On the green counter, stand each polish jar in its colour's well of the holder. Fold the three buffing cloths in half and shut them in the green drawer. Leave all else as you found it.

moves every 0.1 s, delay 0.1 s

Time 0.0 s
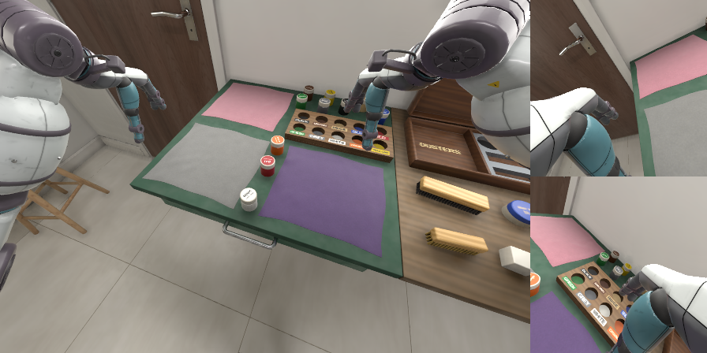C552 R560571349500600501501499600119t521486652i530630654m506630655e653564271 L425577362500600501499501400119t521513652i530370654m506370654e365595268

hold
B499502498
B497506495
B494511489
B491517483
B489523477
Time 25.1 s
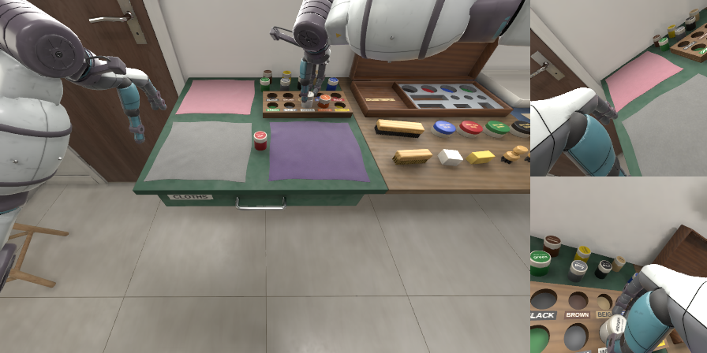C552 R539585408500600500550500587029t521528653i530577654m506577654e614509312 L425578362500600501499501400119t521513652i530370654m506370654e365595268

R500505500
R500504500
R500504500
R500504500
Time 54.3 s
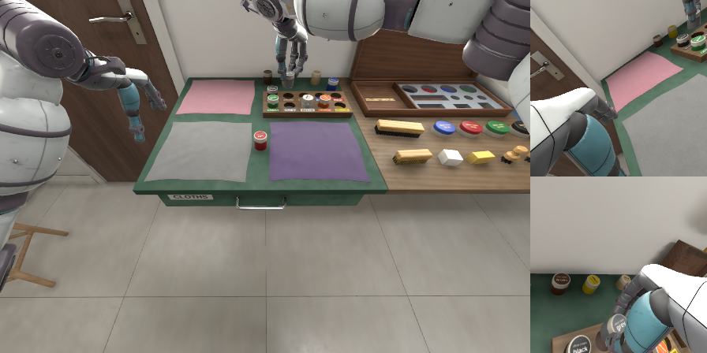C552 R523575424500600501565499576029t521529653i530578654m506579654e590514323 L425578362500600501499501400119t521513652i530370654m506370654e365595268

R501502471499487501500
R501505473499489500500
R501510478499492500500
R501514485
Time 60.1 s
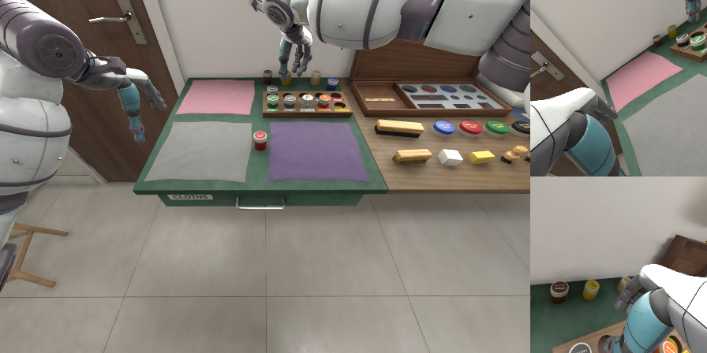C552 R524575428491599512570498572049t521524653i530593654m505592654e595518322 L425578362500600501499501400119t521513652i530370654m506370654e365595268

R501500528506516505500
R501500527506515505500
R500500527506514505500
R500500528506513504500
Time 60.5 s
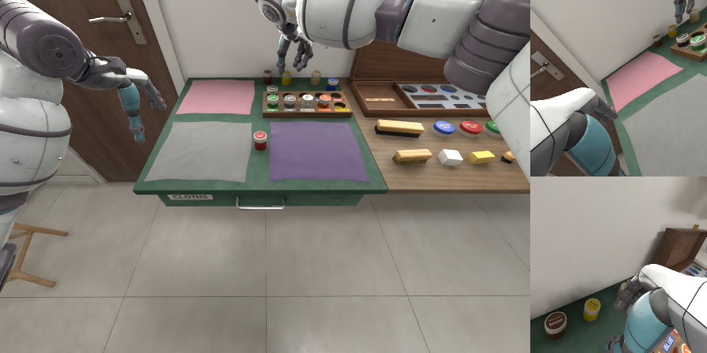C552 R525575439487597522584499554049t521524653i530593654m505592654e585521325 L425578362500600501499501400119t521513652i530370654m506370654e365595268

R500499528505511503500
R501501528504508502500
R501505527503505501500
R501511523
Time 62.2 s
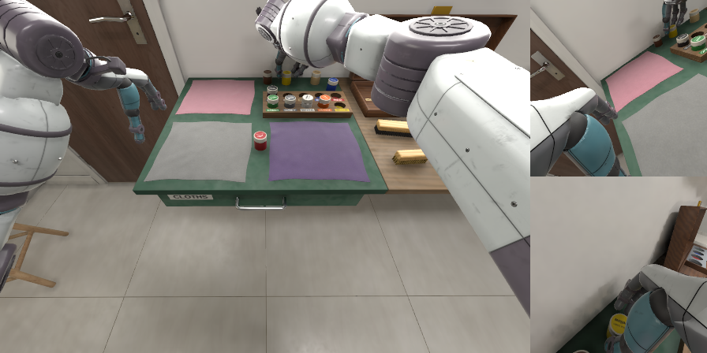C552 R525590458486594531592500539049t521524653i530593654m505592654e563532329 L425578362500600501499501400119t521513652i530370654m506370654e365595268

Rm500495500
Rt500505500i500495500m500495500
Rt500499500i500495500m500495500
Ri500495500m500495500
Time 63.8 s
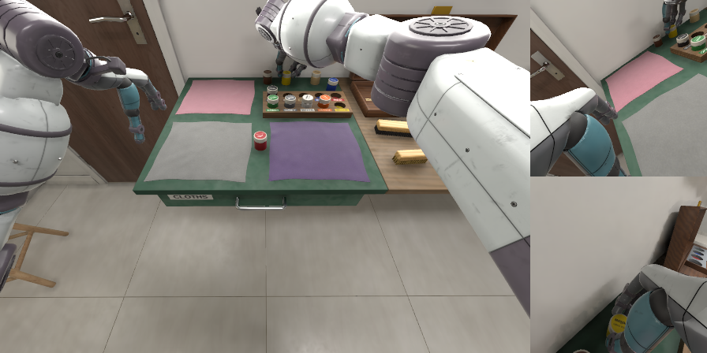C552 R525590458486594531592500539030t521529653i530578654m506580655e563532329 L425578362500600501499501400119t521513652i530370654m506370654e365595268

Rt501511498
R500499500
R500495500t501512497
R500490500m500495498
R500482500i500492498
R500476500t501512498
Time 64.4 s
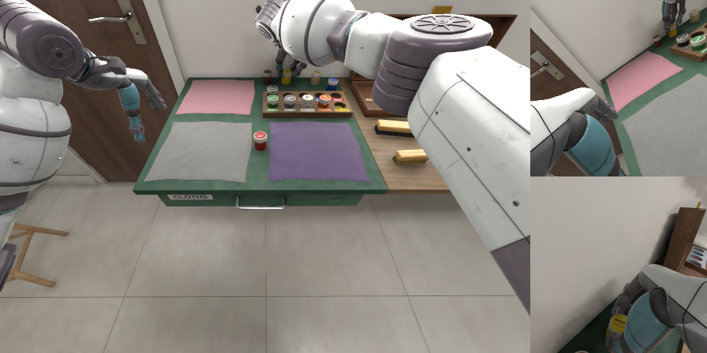C552 R525588458486594531592500539030t522529653i530578654m505580655e563531329 L425578362500600501499501400119t521513652i530370654m506370654e365595268

R500470500500499500500t501513497m501495498
R502468497500498500500t501514497i499491497
R510470489500496500500
R519475479500495500500
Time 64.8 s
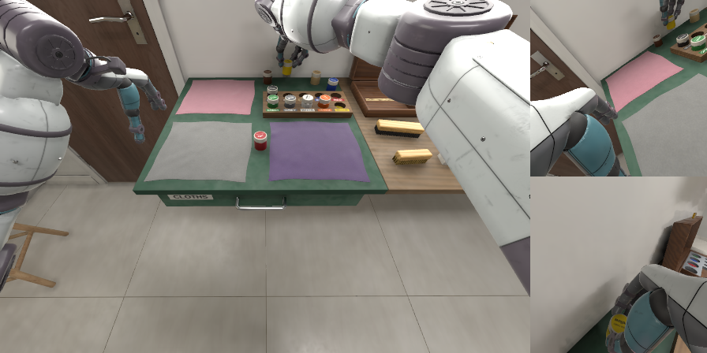C552 R525577458486594531591500540029t522529653i530577655m506580655e565526329 L425578362500600501499501400119t521513652i530370654m506370654e365595268

R528486471499493500500
R530494468499491501500
R531501466499490501500
R530501466499490501500
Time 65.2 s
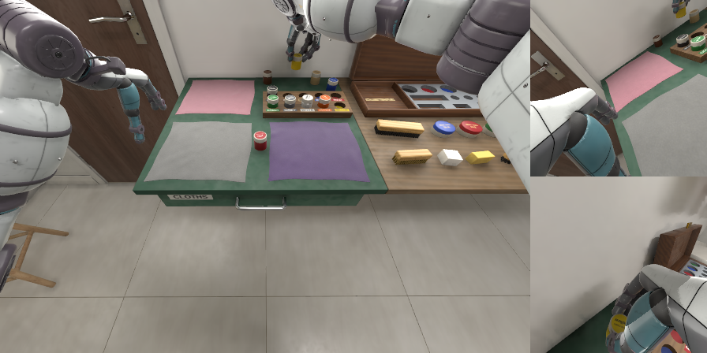C552 R534571448484594530587499549029t522529653i530577654m506580655e587520325 L425578362500600501498501400119t521513652i530370654m506370654e365595268

R530501465499490501500
R531500465499490501500
R531501465499489500500
R531500466499489500500
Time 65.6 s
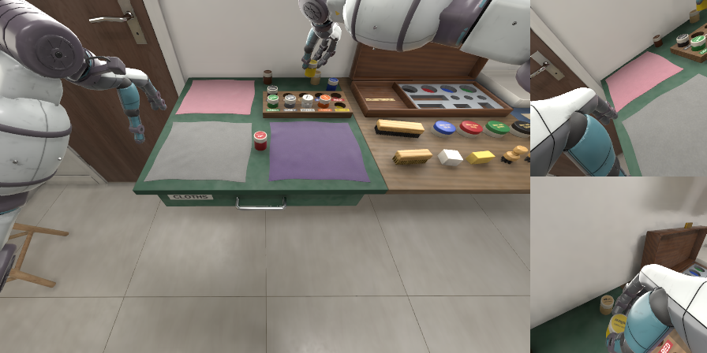C552 R546571434480594528580499560029t522529653i530577654m506580655e611520315 L425578362500600501499501400119t521513652i530370654m506370654e365595268

R531501466499490500500
R531501466499490501500e545498466
R530501466499491501500e542498465
R529501467499492501500e538500466
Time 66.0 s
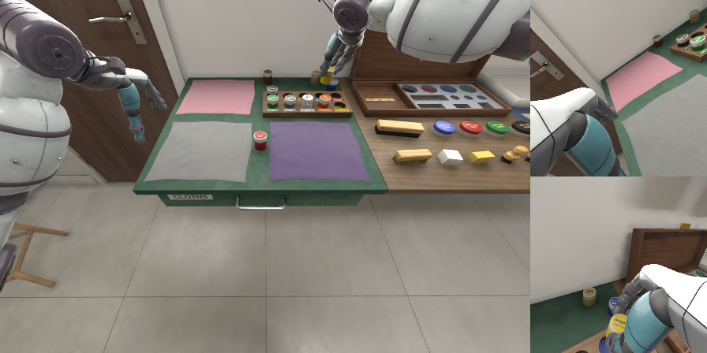C552 R558571421477594525571499570029t522529653i530577654m506580655e630520303 L425578362500600501498501400119t521513652i530370654m506370654e365595267

R525508471499494501500e532506470
R521517477499496500500
R512522487
R505523494
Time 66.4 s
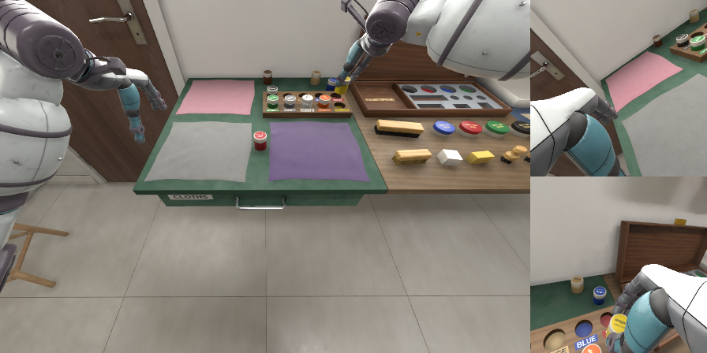C552 R568574409474594523565499576029t522529653i530577654m506580655e643522291 L425578362500600501499501400119t521513652i530370654m506370654e365595268

R500520499
R500515500
R500508500
hold
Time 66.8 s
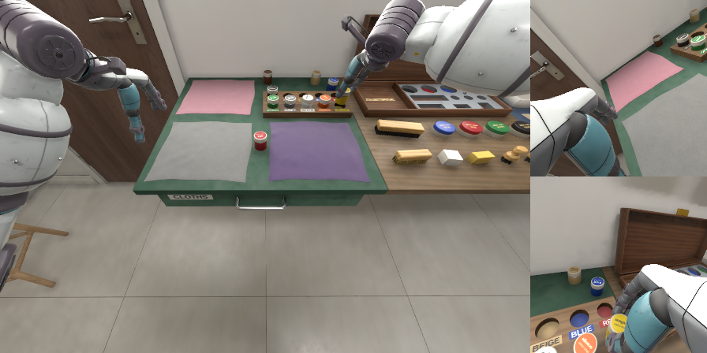C552 R569582408474594522564500577029t522529653i530577654m506580655e645525289 L425578362500600501499501400119t521513652i530370654m506370654e365595268

hold
R500500500
hold
R501501500
R502501500
R502503500
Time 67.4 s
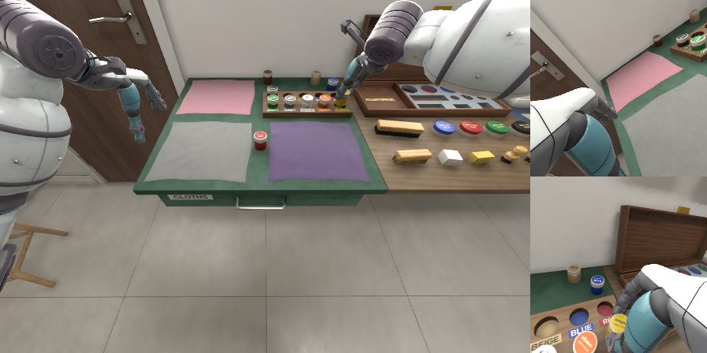C552 R569583408474594522564500577029t522529653i530577654m506580655e645526289 L425578362500600501499501400119t521513652i530370654m506370654e365595268

R501504500
R501505500
R500505500
R500505500
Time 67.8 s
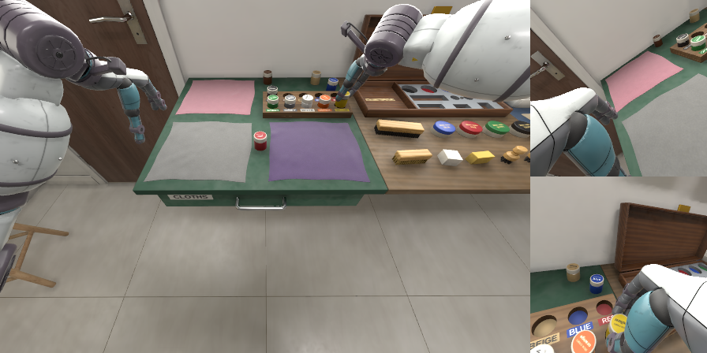C552 R570584408474594522564500577029t522529653i530577654m506580655e645526289 L425578362500600501499501400119t521513652i530370654m506370654e365595268

R500506500
R500506500
R500506500
R500505500
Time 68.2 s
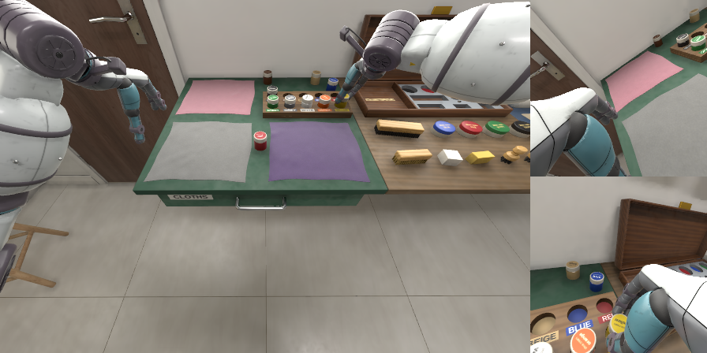C552 R570587408474594522564500577029t522529653i530577654m506580655e645527289 L425578362500600501499501400119t521513652i530370654m506370654e365595268

R500505499
R500504499
R500503500
hold
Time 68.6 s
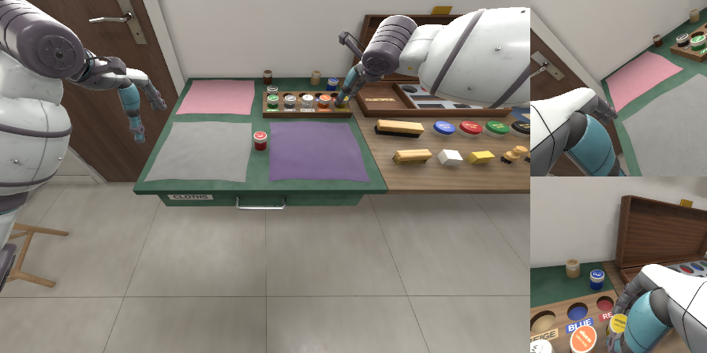C552 R570588408474594522564500577029t522529653i530577654m506579654e645528289 L425578362500600501499501400119t521513652i530370654m506370654e365595268

R500500500
hold
hold
hold
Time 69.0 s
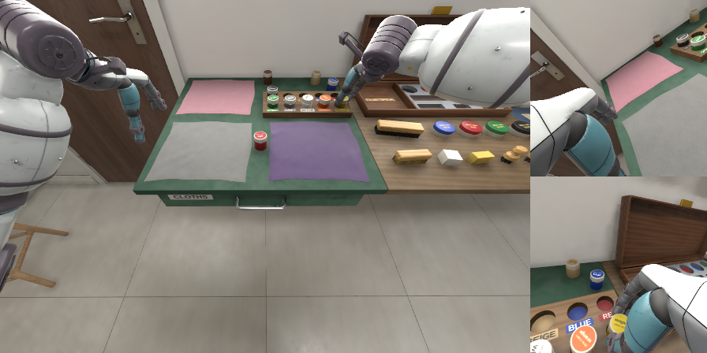C552 R570588408474594522564500577029t522529653i530577654m506579654e645528289 L425578362500600501499501400119t521513652i530370654m506370654e365595268

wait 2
Rt500511498i500494498
Rt500504500i500498500m500499500
Rt500499500i500501500m500501500
hold
Rt500499500i500501500m500501500
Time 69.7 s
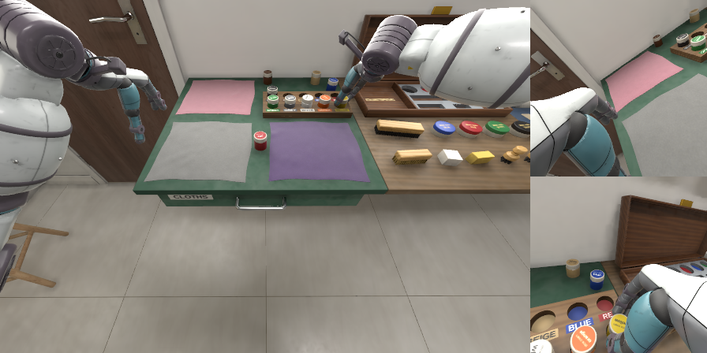C552 R570588408474594522564500577032t522527653i530579655m506580655e645528289 L425578362500600501499501400119t521513652i530370654m506370654e365595268

Ri500501500m500501500
Rt500497500i500503500m500503500
Rt500495500i500509500m500508500
Rt500496500i500509500m500508500
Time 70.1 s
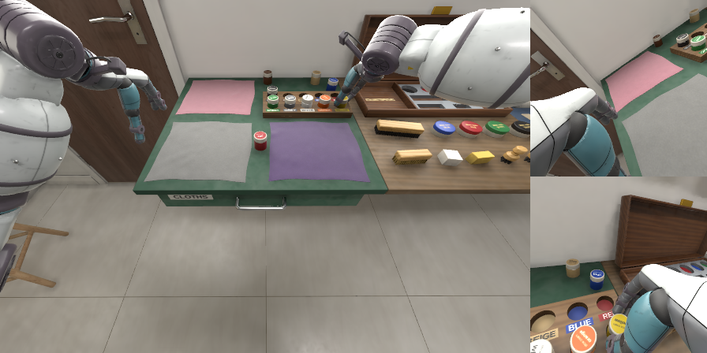C552 R569588408474594522564500577036t522525653i530581655m506582654e645528289 L425578362500600501499501400119t521513652i530370654m506370654e365595268

Rt500499500
Rt500502500
Rt500503500
Rt500503500
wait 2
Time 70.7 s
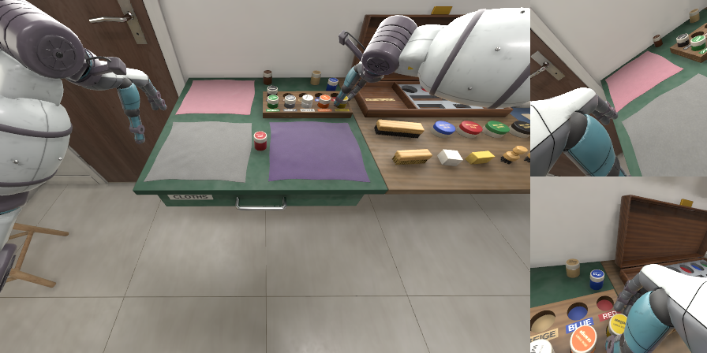C552 R570588408474594522564500577043t522526653i530589655m506590655e645528289 L425578362500600501499501400119t521513652i530370654m506370654e365595268

R500495500t500501500
R500488500
R500480500
R498476502t500499500i500502500m500502500
R490474508500501500500t500497500i500503500m500503500
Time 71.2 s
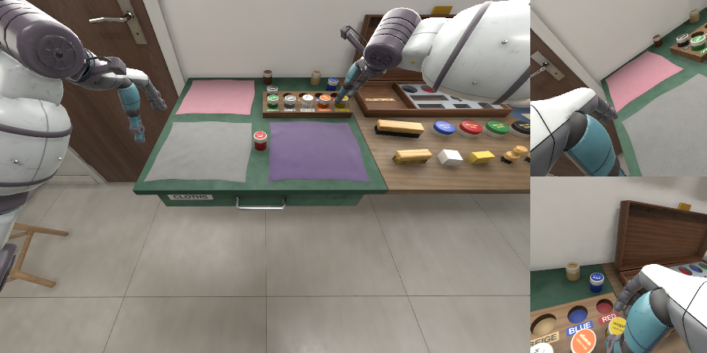C552 R570584408474594522564500577043t522526653i530589655m506590655e645527289 L425578362500600501499501400119t521513652i530370654m506370654e365595268

R480477516500502500500i500503500
R470487524500504500500
R463495529500507500500e462495535
R460499532500508500500e455495538
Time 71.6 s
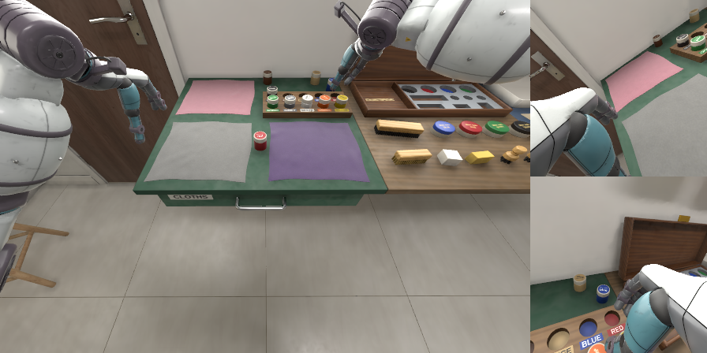C552 R563575413474594523566500575048t522524653i530592655m506592655e639524296 L425578362500600501499501400119t521513652i530370654m506370654e365595268

R459499532501509500500e452496537
R460499532501510500500e449497535
R459500531501510500500
R459499532501511499500
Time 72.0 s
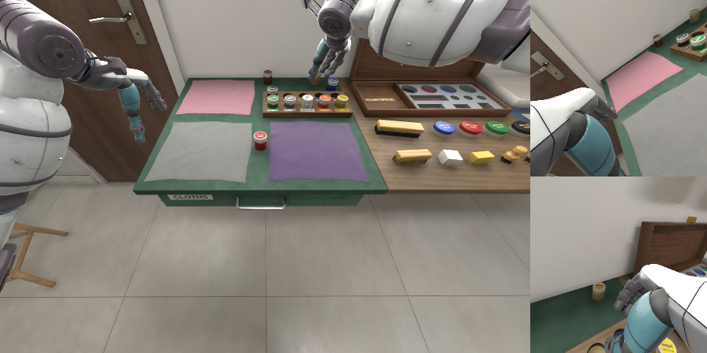C552 R547575426476594526575501566049t522524653i530592655m506592655e620522310 L425578362500600500499500400119t521513652i530370654m506370654e365595268

R459501531501511499500
R459500532501511500500
R460500532501510500500
R460499532501509500500
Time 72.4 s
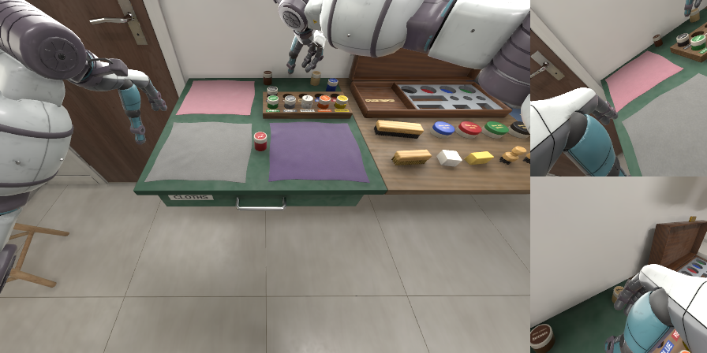C552 R531575439480594529584501555049t522524653i530592655m506593655e597523322 L425578362500600501499501400119t521513652i530370654m506370654e365595267

R459499532501509499500
R459500532502508499500
R461503531502507499500
R469514525
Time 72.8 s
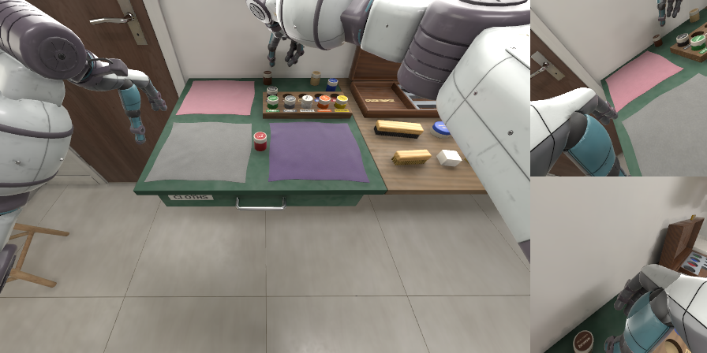C552 R515575452483594531590501544049t522524653i530592655m506593655e567524329 L425578362500600500499500400119t521513652i530370654m506370654e365595268

R478525517
R490530510
R497528505
R501523501
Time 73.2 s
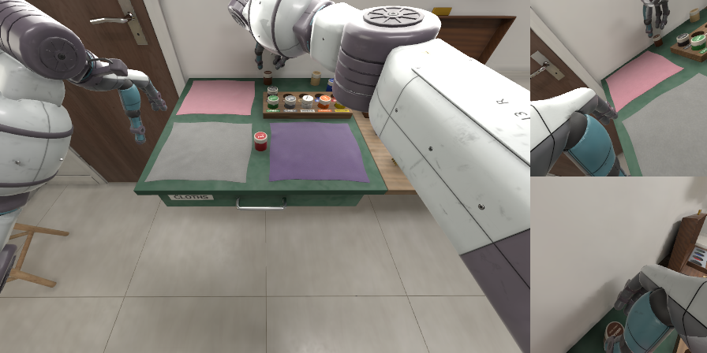C552 R505583459485594532591501541049t522524653i530592655m506592655e545530329 L425578362500600501499501400119t521513652i530370654m506370654e365595267

R500517500
R501510500
R500504500
hold
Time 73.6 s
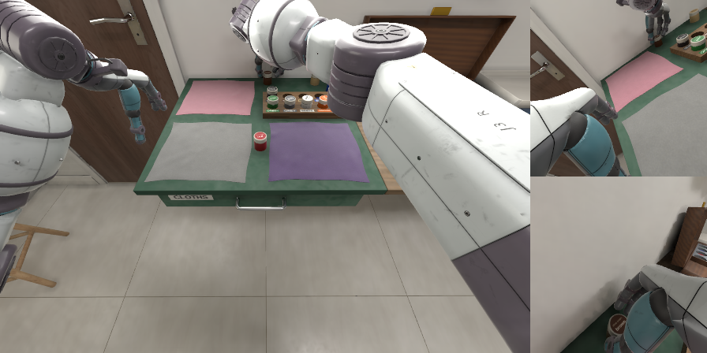C552 R505590459485593533591500541049t522524653i530592655m506593655e544534329 L425578362500600501499501400119t521513652i530370654m506370654e365595267

hold
Rt500505500i500496500m500496500
Rt500506500i500495500m500495500
Ri500495500m500495500
Rt500505500i500495500m500495500
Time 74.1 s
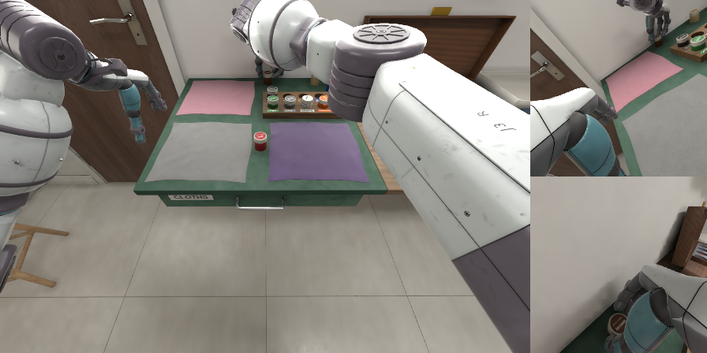C552 R505590459485593533591500541042t522527653i530589655m506590655e544534329 L425578362500600501499501400119t521513652i530370654m506370654e365595267

Rt500499500i500495500m500495500
Ri500495500m500495500
Ri500495500m500495500
Ri500495500m500495500
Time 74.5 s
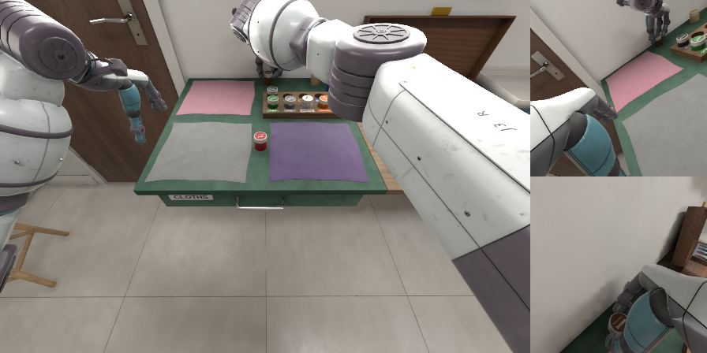C552 R505590459485593533591500541035t522528653i530583655m506584655e544534329 L425578362500600501499501400119t521513652i530370654m506370654e365595267

Ri500495500m500495500
Rt500502500i500499500m500499500
Rt500508499i500497499m500499499
Rt501514497i500495498m500498498
Rt501517496i500492497m500496498
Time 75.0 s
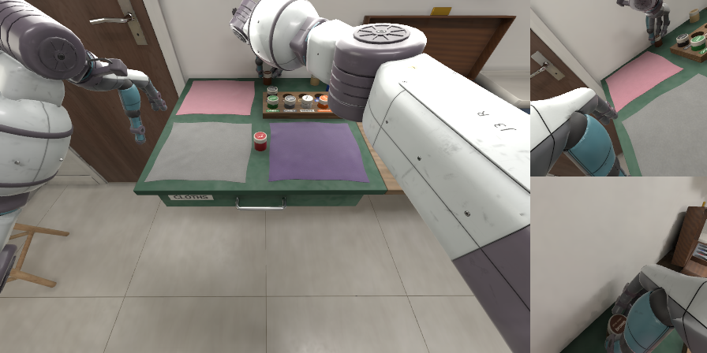C552 R505590459485593533591500541032t522527654i530579655m506580655e544534329 L425578362500600501499501400119t521513652i530370654m506370654e365595267

Rt501515497
Ri500490497m500494498
Rt500512498i500491498
Rt500510499i499493499m500495499
